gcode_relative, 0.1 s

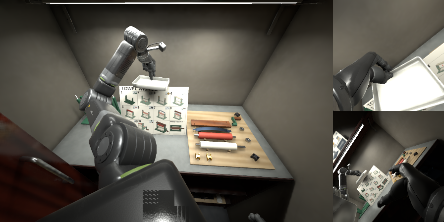R 196 -20 182, -28 96 6, 96 27 3, 96, tips 15 -12 123, 21 106 124, 4 106 125, -13 107 122, -28 104 102. L 227 656 312, 0 -4 -100, -61 -79 3, 0, tips 15 -40 124, 24 -51 126, 6 -51 125, -10 -43 56, -22 -42 51. Base. Head 63 41. Camera 26 78 588, 34 67 -66, 89 -45 0

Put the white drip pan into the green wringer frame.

T2 G91 G1 X-20.1 Y12.9 Z0.4 A0.0 B0.2 C0.6 S0.0
